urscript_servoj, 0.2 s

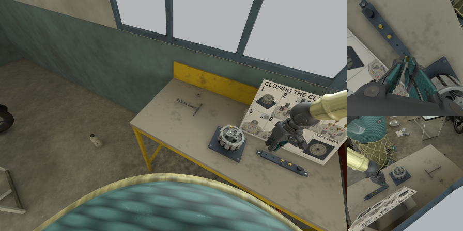R joints 145 36 -4 129 -74 -27 33, 529 -396 97, 0 0 -100, -22 97 0, 9. Torso joints 734. Base. Camera 126 12 728, 63 10 -77, 16 -99 0
servoj([2.5230, 0.6355, -0.0752, 2.2443, -1.2957, -0.4730, 0.5699])
rq_move(234)
set_torso([0.734])
set_base([0.000, 0.000, 0.0000])

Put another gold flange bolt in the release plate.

servoj([2.5326, 0.5987, 0.0128, 2.2748, -1.2716, -0.5134, 0.5464])
rq_move(238)
